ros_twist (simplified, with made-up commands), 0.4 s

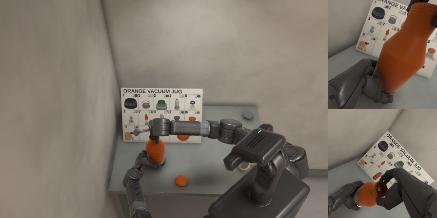R 570 -49 205, 0 1 -100, 88 -47 0, 40, tips 12 19 124, 24 75 125, 6 74 125, -10 41 57, -21 41 53. L 572 -38 24, -17 -79 -59, -98 21 0, 85, tips 15 2 124, 24 -98 126, 6 -97 126, -10 -43 56, -22 -42 51. Base. Camera -180 473 1418, 53 -41 -74, -65 -76 -4

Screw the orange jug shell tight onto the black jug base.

right_twist: {linear: {x: -0.001, y: 0.002, z: -0.002}, angular: {x: 0.00, y: 0.01, z: -0.15}}
right_gripper: {position: 0.025}
right_thumb: {thumb_x: 0.004, thumb_y: 0.001, thumb_z: -0.002}
right_index: {index_x: 0.000, index_y: 0.000, index_z: 0.000}
right_middle: {middle_x: 0.000, middle_y: 0.000, middle_z: 0.000}
right_ring: {ring_x: -0.001, ring_y: 0.006, ring_z: -0.004}
right_little: {little_x: -0.001, little_y: 0.002, little_z: -0.004}
left_twist: {linear: {x: 0.000, y: 0.001, z: 0.000}, angular: {x: 0.00, y: 0.00, z: 0.00}}
left_gripper: {position: 0.070}
left_thumb: {thumb_x: 0.000, thumb_y: 0.000, thumb_z: 0.000}
left_index: {index_x: 0.000, index_y: 0.000, index_z: 0.000}
left_middle: {middle_x: 0.000, middle_y: 0.000, middle_z: 0.000}
left_ring: {ring_x: 0.000, ring_y: 0.000, ring_z: 0.000}
left_little: {little_x: 0.000, little_y: 0.000, little_z: 0.000}
cmd_vel: {linear: {x: 0.000, y: 0.000}, angular: {z: 0.000}}
